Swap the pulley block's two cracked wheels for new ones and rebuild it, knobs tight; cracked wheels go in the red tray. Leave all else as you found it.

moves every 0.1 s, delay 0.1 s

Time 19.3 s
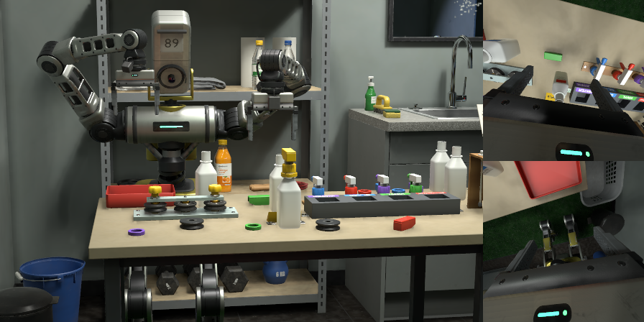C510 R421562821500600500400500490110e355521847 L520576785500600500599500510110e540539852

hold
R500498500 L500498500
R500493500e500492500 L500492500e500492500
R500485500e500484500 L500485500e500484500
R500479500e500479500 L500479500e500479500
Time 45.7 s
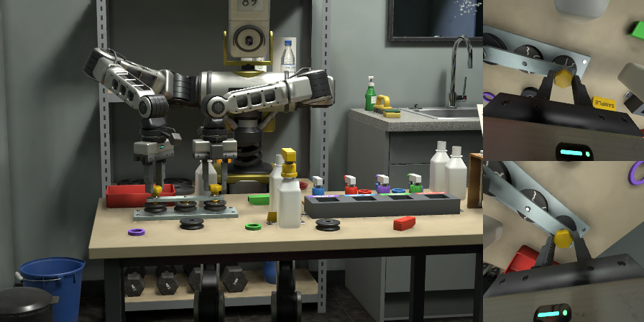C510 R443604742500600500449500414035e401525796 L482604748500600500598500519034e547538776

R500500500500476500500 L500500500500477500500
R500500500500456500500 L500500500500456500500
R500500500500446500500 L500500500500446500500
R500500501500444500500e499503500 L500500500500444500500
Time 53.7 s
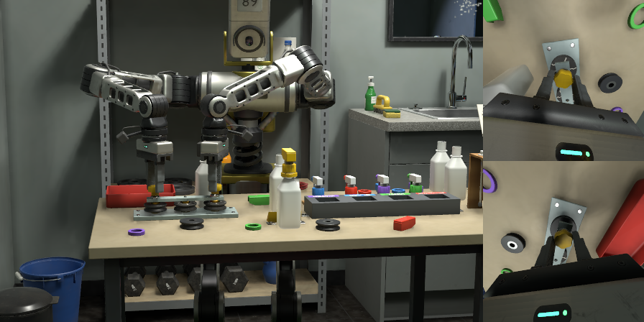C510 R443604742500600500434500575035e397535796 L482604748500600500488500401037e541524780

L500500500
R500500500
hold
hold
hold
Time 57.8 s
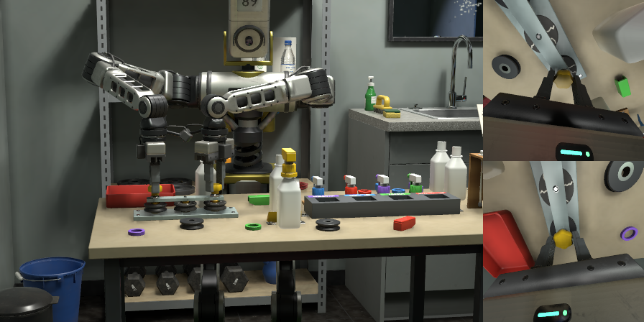C510 R443604742500600500532500405035e400528796 L481604748500600500550500587034e547537776

R500500501500444500500 L500500500500444500500e498491502
R500500501500444500500 L500500500500444500500
R500500502500444500500e499502500 L500500500500444500500
R500500502500444501500 L500500500500444500500
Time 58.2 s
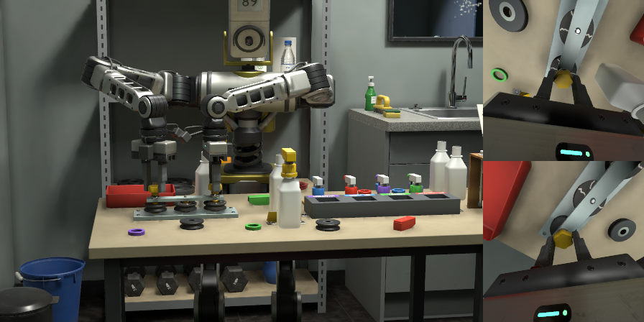C510 R443604742500600500592500460035e399530796 L481604748500600500469500595034e546534776

R500500502500444501500 L500500501500444500500
R499500502501444500500 L500500501500444500500
R499500502501444501500 L500500501501444500500
R499500502500444501500e500501500 L500500501501444500500
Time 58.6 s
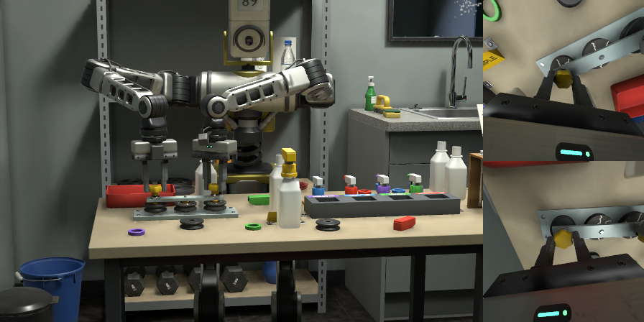C510 R443604742500600500591500541035e398532796 L482604748500600500409500541034e545532777

R499500502500444501500 L500500501500444500500
R499501502500444501500 L500500501500444500500
R498501502500444501500 L500500501500445500500
R498501501500444501500 L500500501500445500500
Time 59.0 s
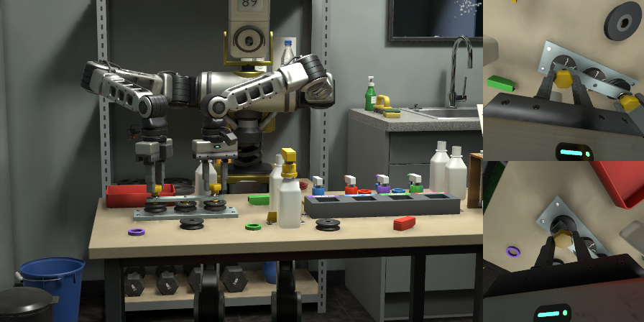C510 R443604742501600500531500595035e397533796 L482604748500600500408500460034e544529778

R498501501500444501500e500501500 L500500501500444500500e494490504
R498501501500444501500 L500500501500444500500
R498501501500444501500 L500500501500444500500
R498501500500448501513 L500500501500448500514
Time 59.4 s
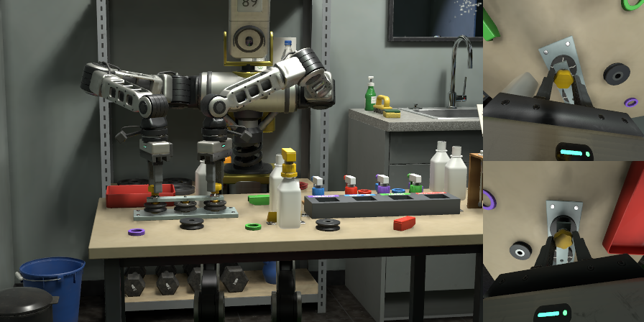C510 R443604742500600500450500587035e397534796 L482604748500600500468500405034e542525780

R498501500500468501500 L499500500500467500500
R499501500499488500500 L499500499500488500500
hold
R500500500500500500500 L501500500
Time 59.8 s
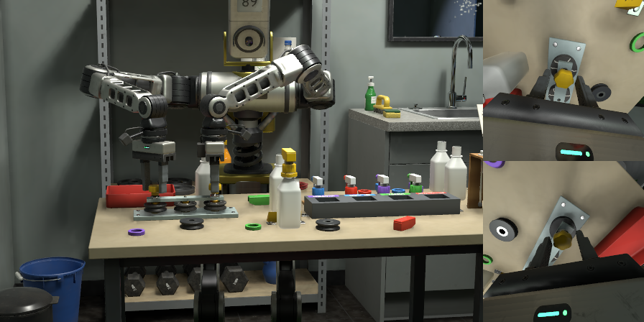C510 R443604742500600500420500560048e397536797 L481604748500600500507500400048e540523781

hold
hold
hold
R500500500500524500500e501495500 L500500500500523500500
R501499500500547500500 L500500500500546500500
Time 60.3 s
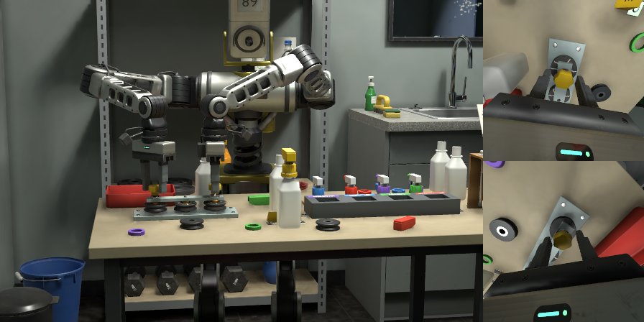C510 R443604742500600500420500560048e397536797 L482604748500600500507500400048e540523781

R501499500500555500500 L500500500500555500500
R500501500500555500500 L500500500500556500500
R499500500500556500500e501496500 L500500500500556500500
R500500500500556500500 L500501500500556500500
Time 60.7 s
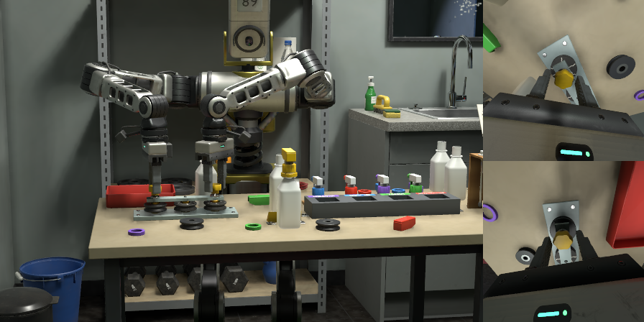C510 R443604743500600500483500599048e397534796 L482604748500600500437500422048e543527779

R500500500500556500500 L500500500500556500500
R500500500500556500500 L500500500500555500500
R500500500500556500500e502493500 L500500500500555500500
R500500500500556500500 L500500500500556500500
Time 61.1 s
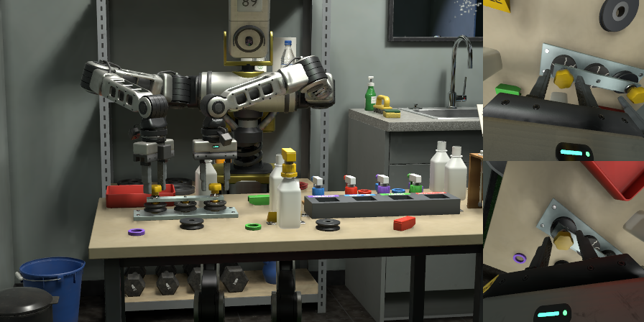C510 R443604742500600500562500579048e398533796 L482604748500600500400500494048e544530778

R500500500500556500500 L500500500500556501500
R500500500500556500500 L500500500500556500500
R500500500500556500500 L500500500500556500500
R500500500500556500500 L499500500500556500500e501502500
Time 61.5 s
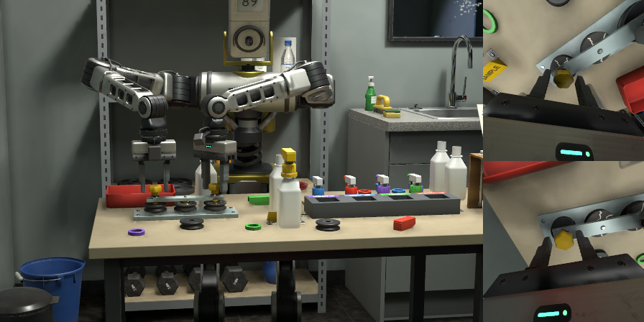C510 R443604742500600500600500507048e398531796 L482604748500600500429500570048e546533777

R500500500500555500500e502494500 L500501500500556500500
R500500500500555500500 L500500500500556500500
R500500500500556500500 L500500500500556500500
R500500500500556500500e503493500 L500500500500556500500
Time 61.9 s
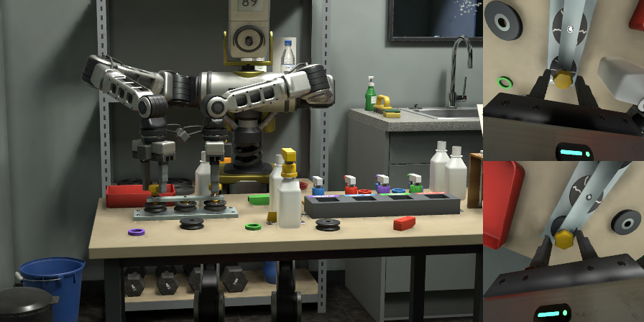C510 R443604742500600500572500431048e399529796 L482604748500600500505500600048e546535776

R501499500500556500500 L500500500500556500500
R500500500500556500500 L500500500501555500500
R500500500500556500500 L500500500500555500500
R500500500500552500500 L500500500500552500500
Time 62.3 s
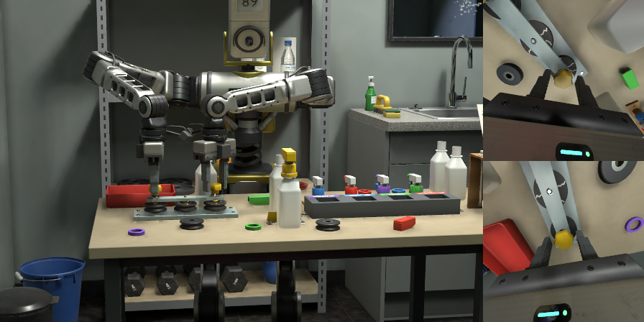C510 R443604742500600500497500400048e400527796 L482604748500600500577500564048e547538776

R500500500500533500500 L500500500500533500500
L500500500500512500500
R500500500
R500500500500500500460 L500500500500500500460
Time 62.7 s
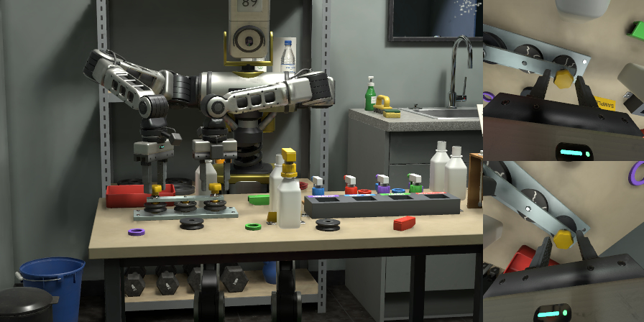C510 R443604742500600500449500414048e400526796 L482604748500600500598500519048e547539776

R500500500500500500460 L500500500500500500460
R500500500500500500461 L500500500500500500463
hold
R500500500500496500500 L500500500500496500500
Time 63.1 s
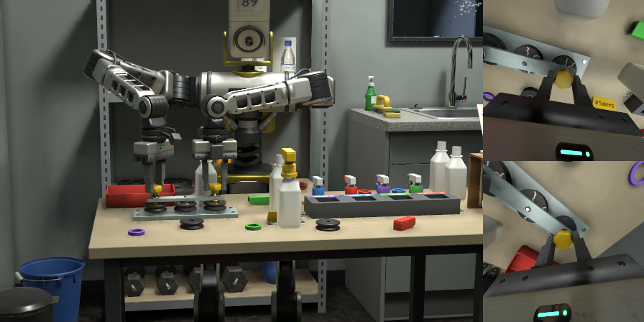C510 R443604742500600500449500414035e400526796 L482604748500600500598500519034e547539776

R500500500500477500500 L500500500500476500500
R500500500500456500500e499502500 L500500500500456500500
R500500501500446500500 L500500500500446500500
R500500501500444500500 L500500500500444500500
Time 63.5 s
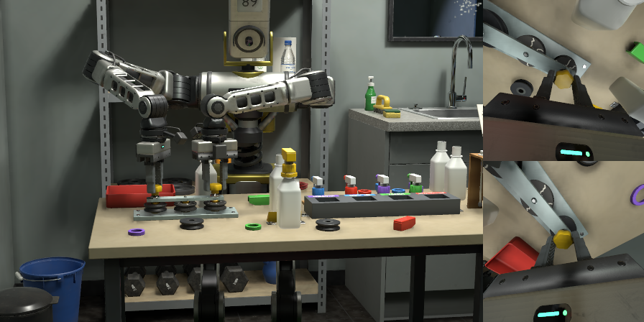C510 R443604742500600500480500402035e400526796 L482604748500600500586500550034e547539776

R500500501500444500500 L500500500500444500500e498493501
R500500501500444500500 L500500500500444500500
R500500501500444500500 L500500500500444500500
R500500501500444501500 L500500500500444500500
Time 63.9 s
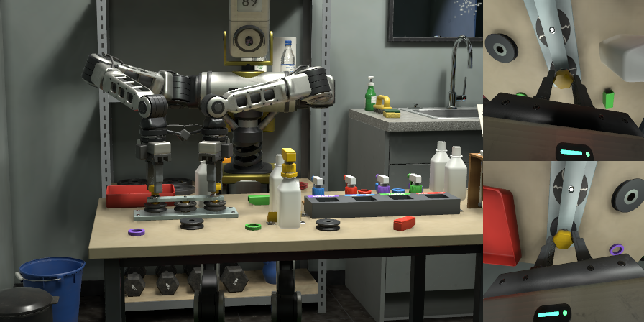C510 R443604742500600500559500420035e399529796 L481604748500600500521500598034e547536776

R500500501500444501500e499503500 L500500500500444500500
R500500502500444500500 L500500500500444500500
R500500502500444500500 L500500501500444500500
R499500502500444501500e499502500 L500500501500444500500e496492502
